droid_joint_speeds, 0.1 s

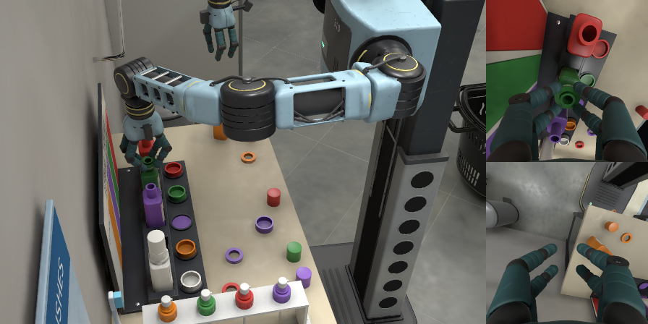R joints 113 86 -111 136 92 -90 -58, 336 -294 1000, 0 0 -100, -32 95 0, 28, tips 19 -22 131, 19 22 131, -19 22 131, -19 -22 131. L joints 93 15 -105 70 -82 77 -108, 542 56 934, 0 0 -100, -95 -31 0, 15, tips 19 16 130, 19 -15 130, -19 -15 130, -19 16 130. Torso joints 723. Base. Camera 460 1059 1789, -10 -75 -66, -99 13 0

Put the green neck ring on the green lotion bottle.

[0.00, 0.00, 0.00, 0.00, 0.00, 0.00, 0.00, 0.75, 0.000, 0.000, 0.000, 0.000, 0.000, 0.000, 0.000, 0.000, 0.000, 0.000, 0.000, 0.000, -0.04, -0.01, -0.01, -0.02, -0.02, -0.03, 0.00, 0.99, 0.000, 0.000, 0.000, 0.000, 0.000, 0.000, 0.000, 0.000, 0.000, 0.000, 0.000, 0.000, 0.000, 0.000, 0.000, 0.00]
